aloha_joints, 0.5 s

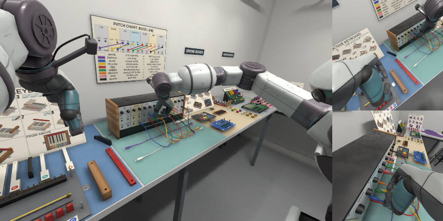R joints 145 23 -106 92 82 -98 163, 842 -54 92, 33 20 -92, 1 -98 -20, 0, tips 25 45 133, 27 69 136, 9 56 79. L joints 149 77 -86 111 101 -86 31, 628 384 236, -23 -14 -96, -96 17 21, 8, tips 24 -38 133, 26 -79 136, 8 -54 93. Torso joints 281. Base. Camera 226 441 450, 70 -62 -36, -64 -76 7
[2.607, 1.348, -1.507, 1.939, 1.765, -1.506, 0.537, 0.07, 0.024, -0.038, 0.133, 0.026, -0.079, 0.136, 0.008, -0.054, 0.093, 2.524, 0.398, -1.851, 1.599, 1.423, -1.717, 2.839, 0.00, 0.025, 0.045, 0.133, 0.027, 0.069, 0.136, 0.009, 0.056, 0.079, 0.281, 0.000, 0.000, 0.000]

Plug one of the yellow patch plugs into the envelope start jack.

[2.607, 1.348, -1.507, 1.939, 1.765, -1.506, 0.537, 0.06, 0.024, -0.038, 0.133, 0.026, -0.078, 0.136, 0.008, -0.054, 0.093, 2.517, 0.392, -1.843, 1.555, 1.413, -1.708, 2.833, 0.00, 0.025, 0.050, 0.131, 0.028, 0.064, 0.133, 0.009, 0.055, 0.079, 0.281, 0.000, 0.000, 0.000]
